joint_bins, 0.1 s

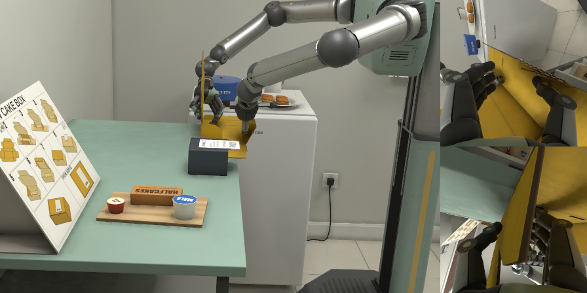R joints 86 29 -127 63 -6 50 -45, 635 -82 39, -6 80 -60, -94 -25 -24, 39, tips 0 -29 145, 23 25 145, 0 28 147, -23 28 147. L joints 79 49 -105 100 -26 23 55, 511 49 70, -1 -81 -59, 0 59 -81, 66, tips 0 43 145, 23 -40 147, 0 -41 147, -23 -40 147. Torso joints 801. Base. Camera 637 1938 559, -2 -95 -30, -100 1 4

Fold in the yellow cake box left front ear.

128 128 128 128 128 128 128 78 128 128 128 128 128 128 128 128 128 128 128 128 131 130 126 118 126 139 123 119 128 125 128 128 129 128 128 129 128 128 129 128 129 128 128 128
